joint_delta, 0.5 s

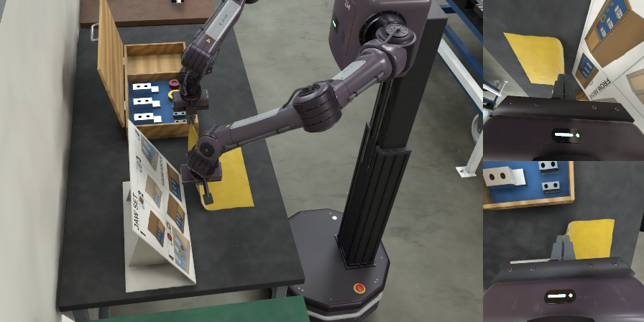R joints 88 -5 -128 51 -67 16 59, 570 -63 143, 0 -17 -98, -100 -1 0, 2. L joints 87 40 -124 68 -36 35 40, 568 215 142, 0 -50 -86, 100 1 -1, 0. Torso joints 927. Base. Camera 678 1366 1348, -14 -70 -70, -99 15 5

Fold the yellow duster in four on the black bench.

R495495496486503504495499 L496496500492503501500499 B500500500
